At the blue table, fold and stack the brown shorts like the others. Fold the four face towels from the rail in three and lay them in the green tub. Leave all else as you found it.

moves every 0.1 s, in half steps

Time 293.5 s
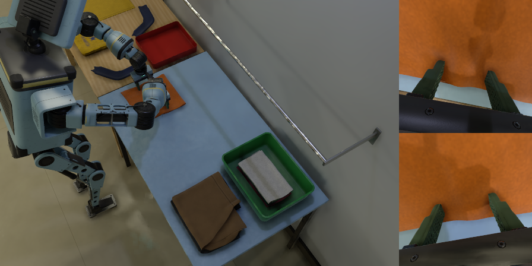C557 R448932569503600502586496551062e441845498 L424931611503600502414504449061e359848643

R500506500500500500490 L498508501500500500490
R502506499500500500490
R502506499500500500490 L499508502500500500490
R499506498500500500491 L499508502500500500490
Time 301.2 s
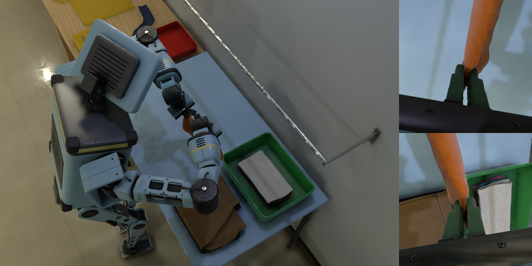C557 R518874477527594520576466555007e505816391 L489874516528594520424534445007e444814578

B513463490
B513463490
B513464490
B512465491
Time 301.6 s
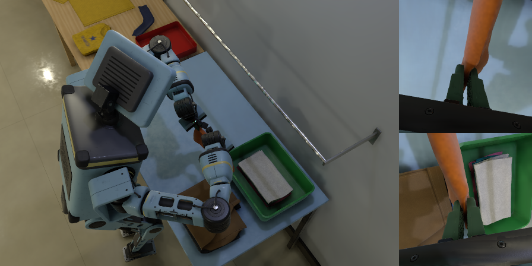C557 R529874459528594519578466553007e514816374 L502874500528594519422534447007e459814563

B511466491
B511468491
B511470492
B510471493
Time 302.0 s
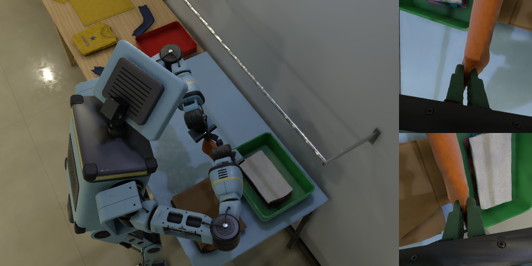C557 R539874445528594518579466551007e521816359 L512874486529594519421534449007e471814550

B509472493
B509474493
B509476493
B508478494
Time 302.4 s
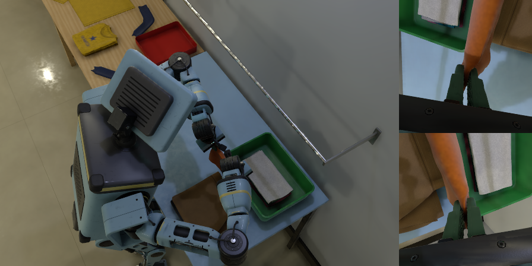C557 R546874432529594518580466549007e527816347 L521874474529594518420534451007e481814539

B507481495
B506483495
B505484496
B505486496
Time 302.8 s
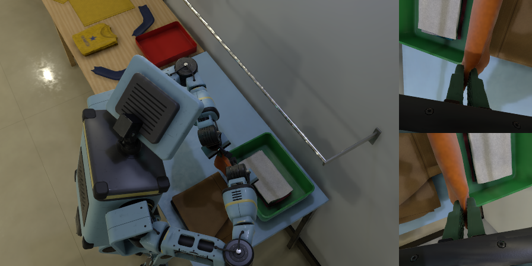C557 R551874424529594517581466548007e531816339 L526874466529594518419534452007e487814531

B504489497
B503491498
B502494498
B502496499
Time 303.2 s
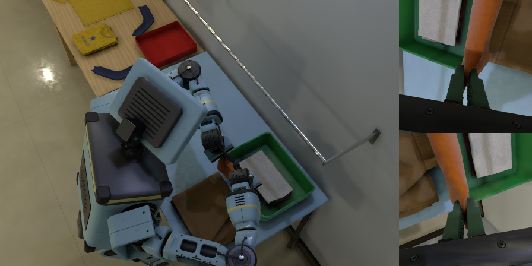C557 R553874420529594517581466548007e533816334 L528874463530594518419534453007e491814527

hold
hold
hold
hold
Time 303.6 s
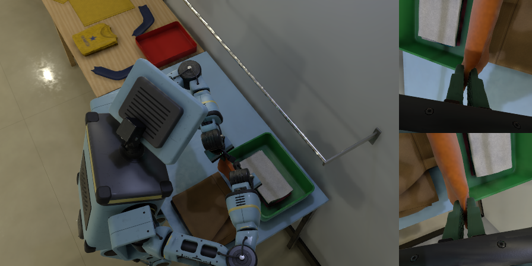C557 R553874420529594517581466548007e533816334 L528874463530594517419534453007e491814527

hold
hold
hold
hold
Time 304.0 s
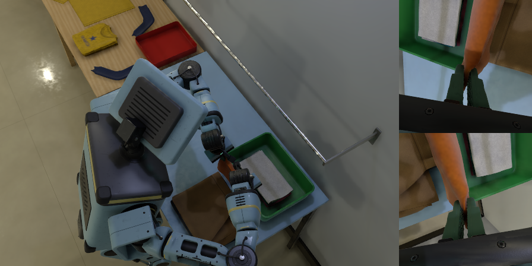C557 R553874420529594517581466548007e533816334 L528874463530594517419534453007e491814527

hold
hold
hold
hold
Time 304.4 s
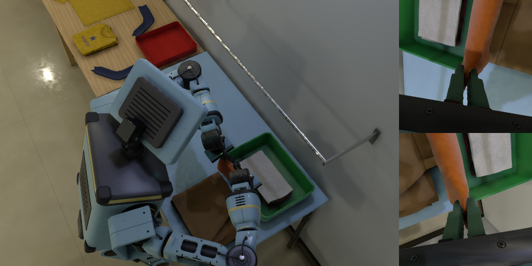C557 R553874420529594517581466548007e533816334 L528874463530594517419534453007e491814527

hold
hold
R525502516506500492500 L525504516506500492500
R551506533510500483500 L549506534510500483500
